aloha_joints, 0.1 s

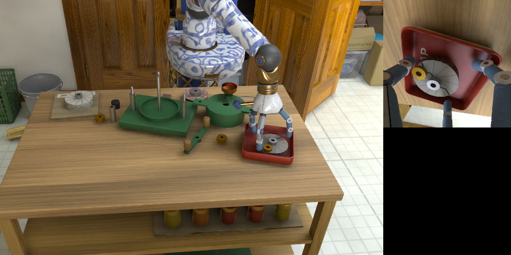R joints 9 60 44 69 -43 56 -113, 670 151 36, 16 8 -98, -85 52 -10, 114, tips 0 -70 146, 49 29 147, -59 35 147. Torso joints 523. Base. Camera 1601 -176 761, -80 8 -59, 8 100 2
[0.164, 1.048, 0.761, 1.197, -0.747, 0.982, -1.965, 0.80, 0.000, -0.070, 0.146, 0.049, 0.029, 0.147, -0.059, 0.035, 0.147, 0.523, 0.000, 0.000, 0.000]

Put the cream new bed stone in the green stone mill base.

[0.168, 1.026, 0.772, 1.191, -0.734, 1.008, -1.974, 0.80, 0.000, -0.065, 0.146, 0.055, 0.032, 0.147, -0.057, 0.033, 0.147, 0.523, 0.000, 0.000, 0.000]
